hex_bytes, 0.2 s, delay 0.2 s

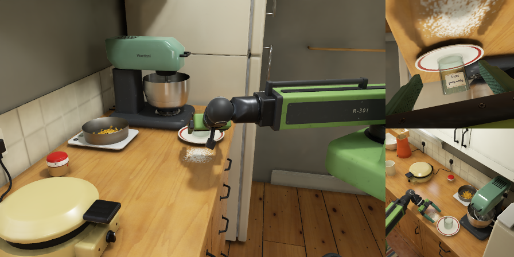R 43 427 984, -11 57 82, -99 -1 -13, 100. Camera 1417, 0 39 92, 100 1 0

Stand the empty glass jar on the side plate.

802801805800800800174
